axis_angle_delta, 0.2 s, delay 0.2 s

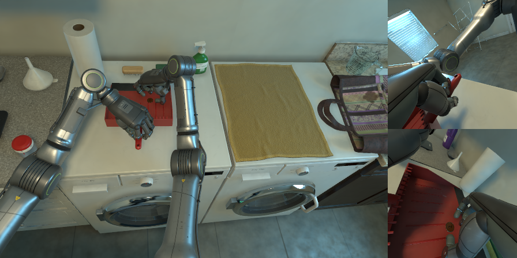R 830 -247 965, -2 1 -100, 55 84 0, 27, tips 19 24 128, 20 87 129, 8 52 88, -12 48 78, -25 46 69. L 638 -199 978, -13 -21 -97, 54 80 -25, 0, tips 19 -52 145, 23 -50 74, 5 -63 141, -15 -73 145, -33 -76 131. Camera 146 -244 1773, 54 -17 -82, -12 -99 12

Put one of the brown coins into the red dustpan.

right position: -0.5 -0.5 2.6; gripper: 2.8; thumb: 0.0 0.0 0.0; index: 0.0 0.0 0.0; middle: 0.0 0.0 0.0; ring: 0.0 0.0 0.0; little: 0.0 0.0 0.1
left position: 0.0 0.0 0.1; rotation: -0.08 -1.00 0.00 0.7; thumb: -0.3 -0.5 -0.2; index: 0.0 0.0 0.1; middle: 0.1 0.7 -0.6; ring: 0.0 0.0 0.0; little: 0.0 0.0 0.0
